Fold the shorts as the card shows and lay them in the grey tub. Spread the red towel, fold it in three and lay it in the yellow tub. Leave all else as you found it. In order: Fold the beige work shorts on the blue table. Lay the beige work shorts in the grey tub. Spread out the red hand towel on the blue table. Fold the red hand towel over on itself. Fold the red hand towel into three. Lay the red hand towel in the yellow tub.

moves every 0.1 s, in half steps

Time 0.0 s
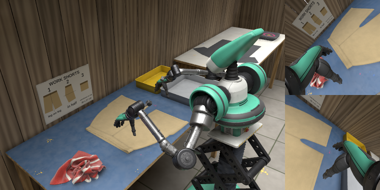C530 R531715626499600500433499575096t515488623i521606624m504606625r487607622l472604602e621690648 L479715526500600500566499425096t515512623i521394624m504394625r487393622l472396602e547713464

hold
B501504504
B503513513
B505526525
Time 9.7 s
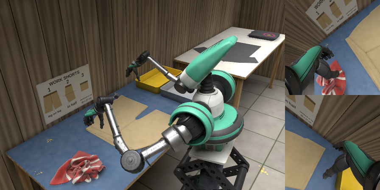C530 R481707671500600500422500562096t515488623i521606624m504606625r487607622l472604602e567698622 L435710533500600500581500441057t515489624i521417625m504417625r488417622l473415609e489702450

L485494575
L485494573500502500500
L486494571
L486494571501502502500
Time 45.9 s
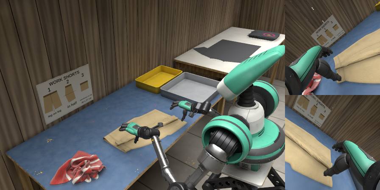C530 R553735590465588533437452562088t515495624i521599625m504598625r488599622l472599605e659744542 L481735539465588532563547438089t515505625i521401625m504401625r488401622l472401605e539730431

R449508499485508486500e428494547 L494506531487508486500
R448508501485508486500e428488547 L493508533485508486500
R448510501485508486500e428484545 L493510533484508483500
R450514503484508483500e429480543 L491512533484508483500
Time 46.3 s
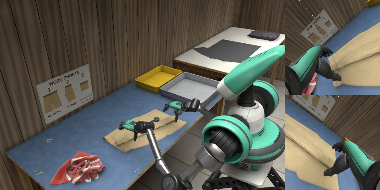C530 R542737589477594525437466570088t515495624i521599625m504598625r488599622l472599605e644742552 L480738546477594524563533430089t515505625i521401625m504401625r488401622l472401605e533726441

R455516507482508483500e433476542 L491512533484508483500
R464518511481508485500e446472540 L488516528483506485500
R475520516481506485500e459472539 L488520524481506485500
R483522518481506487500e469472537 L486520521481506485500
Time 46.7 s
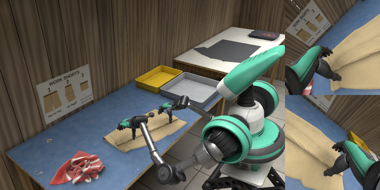C530 R535741591490599512438484577088t515495624i521599625m504598625r488599622l472599605e631736560 L478742551490599512562515423089t515505625i521401625m504401625r488401622l472401605e528721452

R487524517483506487500e476474535 L487524517483506487500
R490528516485504488500e482478530 L490528514486506490500
R492530514488504491500e487486517 L491530512488504491500
R496530509493502496500 L494530507
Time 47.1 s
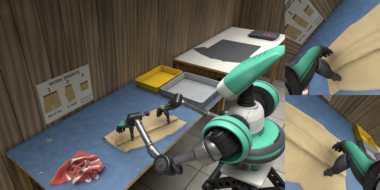C530 R533748594500600501440499580088t515495624i521599625m504598625r488599622l472599605e627732566 L476748554500600500560500420089t515505625i521401625m504401625r488401622l472401605e527717460

R498528501 L499528502498500499500
R501526498 L501526498
R501520498 L501520498
R500512500 L500512500
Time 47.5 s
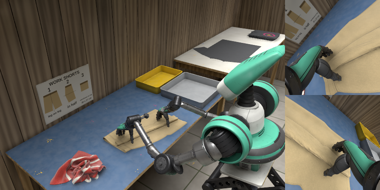C530 R532753594500600500440500580088t515495624i521599625m504598625r488599622l472599605e628733565 L475753555500600500560499420089t515505625i521401625m504401625r488401622l472401605e528718461

L500504500
hold
hold
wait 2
R503498497 L503500497
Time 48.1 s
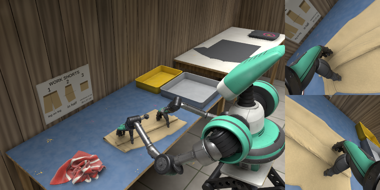C530 R532754594500600500440500580088t515495624i521599625m504598625r488599622l472599605e628733565 L475754555500600500560500420089t515505625i521401625m504401625r488401622l472401605e528718461

R506498491 L506500491
R509500488 L509498488
R512500487 L510498486
R512500485 L512500485
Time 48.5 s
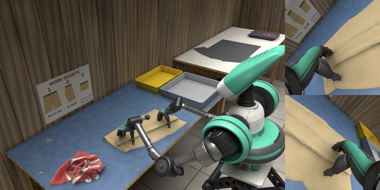C530 R534754592500600500440500580088t515495624i521599625m504598625r488599622l472599605e630734564 L477754553500600500560500420089t515505625i521401625m504401625r488401622l472401605e528719458

R513498483 L513500483
R513498481 L513500481
R514500479 L513498481
R516500479 L515498481
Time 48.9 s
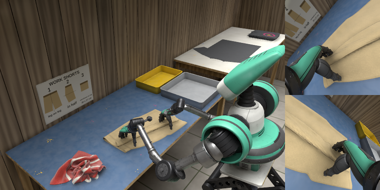C530 R537754588500600500440500580088t515495624i521599625m504599625r488599622l472599605e633735563 L480754549500600500560500420089t515505625i521401625m504401625r488401622l472401605e529721454

R515500481 L514500479
R515500481 L514500479
R515500481 L515500481
R514500479 L513498481
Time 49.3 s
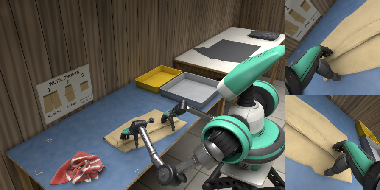C530 R540754584499600500440500580088t515495624i521599625m504599625r488599622l472599605e636737561 L483754544500600500560500420089t515505625i521401625m504401625r488401622l472401605e530723449

R513500481 L513500483
R512498485 L510500484
R512500487 L510500486
R509500488 L509498488
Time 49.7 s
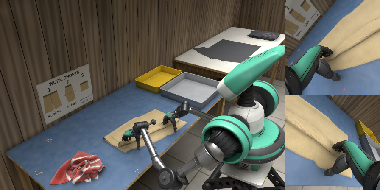C530 R543754580500600500440500580088t515495624i521599625m504599625r488599622l472599605e638738560 L485754541500600500560500420089t515505625i521401625m504401625r488401622l472401605e531724445

R506498491 L509500490
R503498495
hold
L500498500
L500498500
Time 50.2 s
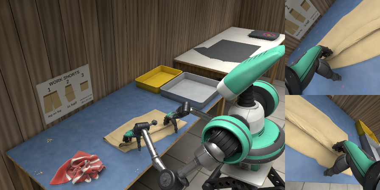C530 R544754579500600500440500580088t515495624i521599625m504599625r488599622l472599605e638738560 L487754539500600500560500420089t515505625i521401625m504401625r488401622l472401605e531724443

hold
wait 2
R505500497 L503500497
R508500494 L505500495
R512500493 L508498492
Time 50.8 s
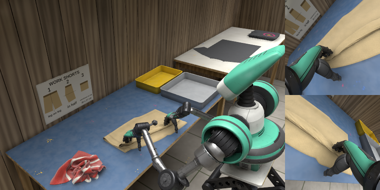C530 R545754579500600500440500580088t515495624i521599625m504599625r488599622l472599605e639739560 L487754539500600500560500420089t515505625i521401625m504401625r488401622l472401605e531724443

R515500491 L509498490
R515498490 L509500488
R518500488499500498500 L512502487
R520500489 L512500487
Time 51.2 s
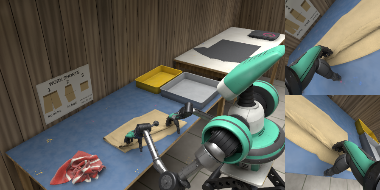C530 R548754576500600500440500580088t515495624i521599625m504599625r488599622l472599605e642739559 L489754537500600500560500420089t515505625i521401625m504401625r488401622l472401605e532725440

R520500489e516502502 L514500487502502501500
R520498487e518502503 L514500485
R523500485 L515498483
R523498485 L515498483
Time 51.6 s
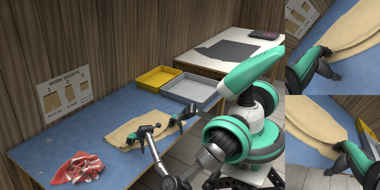C530 R552754574500600500440501580088t515495624i521599625m504599625r488599622l472599605e646740559 L492754533500600501559501419089t515505625i521401625m504401625r488401622l472401605e533725435

R522498487 L514500485
R522500487 L512500485
R520500487 L512500485
R520500487 L514500485
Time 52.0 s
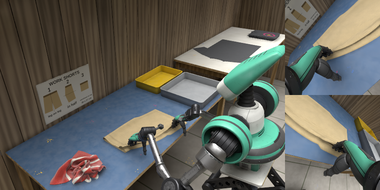C530 R557754571500600500440500580088t515495624i521599625m504599625r488599622l472599605e650741558 L495754530500600501559501419089t515505625i521401625m504401625r488401622l472401605e534726432

R520500487 L514500485
R520500487 L512500485
R518500488 L512500487
R515498490 L511500488
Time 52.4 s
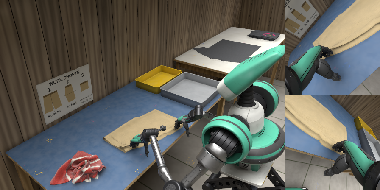C530 R561754568500600500440500580088t515495624i521599625m504599625r488599622l472599605e654741557 L498754527500600501559501419089t515505625i521401625m504401625r488401622l472401605e535726428

R515500491 L509500490
R512500493 L506500491
R510500494 L506498493
hold
